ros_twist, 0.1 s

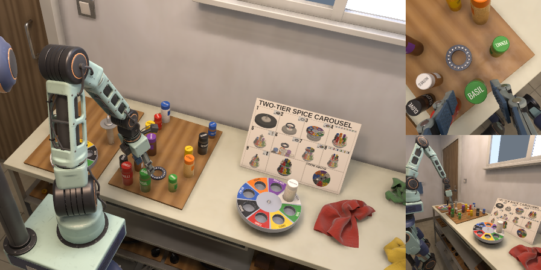R 396 -27 147, 21 -11 -97, -45 -89 0, 60. Base. Camera -556 -506 1302, 70 19 -68, 32 -94 6

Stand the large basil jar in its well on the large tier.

twist: {linear: {x: -0.012, y: -0.002, z: -0.102}, angular: {x: 0.00, y: 0.00, z: 0.00}}
gripper: {position: 0.060}
cmd_vel: {linear: {x: 0.000, y: 0.000}, angular: {z: 0.00}}
